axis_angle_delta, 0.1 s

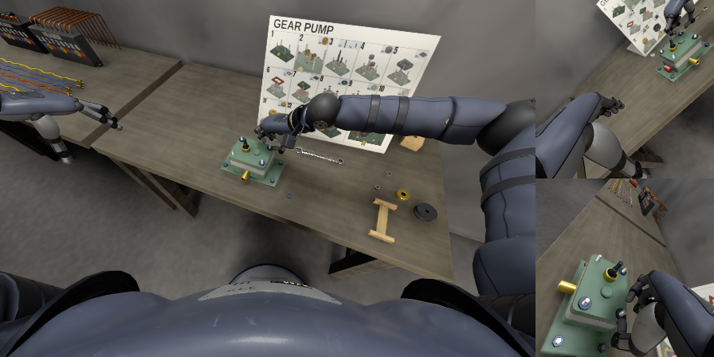R 514 4 956, 5 11 -99, 57 81 12, 16, tips 17 25 107, 17 69 108, 6 44 72, -10 39 62, -21 38 57. L 400 399 1093, 0 0 -100, -87 50 0, 96, tips 15 12 123, 21 -106 124, 4 -106 125, -13 -107 122, -28 -104 102. Base. Head 1 58. Camera 119 2 1406, 52 1 -85, 2 -100 0

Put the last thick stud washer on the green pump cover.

right position: -1.8 -1.8 0.8; rotation: -0.23 0.09 0.97 5.7; gripper: 1.6; thumb: 0.0 0.0 0.0; index: 0.0 0.0 0.0; middle: 0.0 0.0 0.1; ring: 0.0 0.0 0.2; little: 0.0 0.0 0.1
left position: 0.0 0.0 0.0
base: 0.0 0.0 0.0
